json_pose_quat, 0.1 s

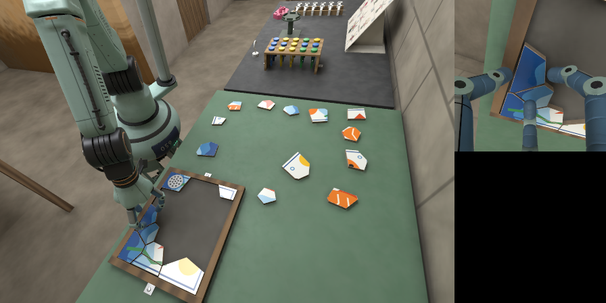R 293 -277 50, 2 -16 -99, 100 9 1, 48, tips 0 -33 146, 28 16 146, -28 15 146. Base. Camera 696 -305 596, -46 46 -76, 80 58 -14
{"arm": {"position": [0.293, -0.277, 0.050], "rotation": [0.062, 0.673, 0.735, -0.052], "gripper": 0.048, "thumb": [0.000, -0.033, 0.146], "index": [0.028, 0.016, 0.146], "middle": [-0.028, 0.015, 0.146]}, "base": [0.000, 0.000, 0.000]}

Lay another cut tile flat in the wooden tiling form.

{"arm": {"position": [0.306, -0.258, 0.058], "rotation": [0.058, 0.647, 0.758, -0.052], "gripper": 0.083, "thumb": [0.000, -0.051, 0.146], "index": [0.044, 0.025, 0.146], "middle": [-0.043, 0.025, 0.146]}}
